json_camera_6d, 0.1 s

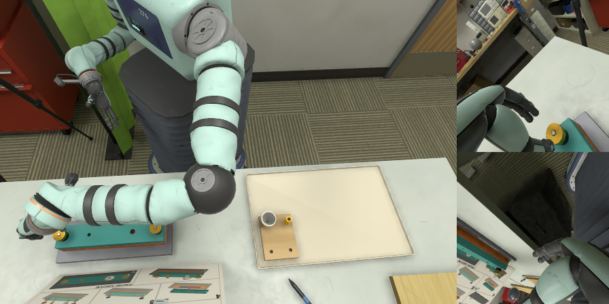R -373 -106 807, 33 68 -66, 38 55 75, 81, tips 13 -10 103, 18 89 104, 3 90 105. L -419 186 648, -3 49 87, 98 -14 11, 37, tips 13 -15 104, 17 -64 105, 4 -64 105. Base. Camera 792, 3 -50 -87
{"right": {"position": [-0.373, -0.106, 0.807], "rotation": [-0.866, 0.494, 0.074, 0.376, 0.546, 0.749], "gripper": 0.081, "thumb": [0.013, -0.010, 0.103], "index": [0.018, 0.089, 0.104], "middle": [0.003, 0.090, 0.105]}, "left": {"position": [-0.419, 0.186, 0.648], "rotation": [-0.176, -0.859, 0.481, 0.984, -0.137, 0.114], "gripper": 0.037, "thumb": [0.013, -0.015, 0.104], "index": [0.017, -0.064, 0.105], "middle": [0.004, -0.064, 0.105]}, "base": [0.000, 0.000, 0.000]}

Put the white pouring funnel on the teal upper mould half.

{"right": {"position": [-0.373, -0.106, 0.807], "rotation": [-0.867, 0.494, 0.073, 0.374, 0.547, 0.749], "gripper": 0.081, "thumb": [0.013, -0.010, 0.103], "index": [0.018, 0.089, 0.104], "middle": [0.003, 0.090, 0.105]}, "left": {"position": [-0.420, 0.186, 0.649], "rotation": [-0.176, -0.859, 0.481, 0.984, -0.137, 0.115], "gripper": 0.036, "thumb": [0.014, -0.014, 0.104], "index": [0.017, -0.064, 0.105], "middle": [0.004, -0.064, 0.105]}, "base": [0.000, 0.000, 0.000]}
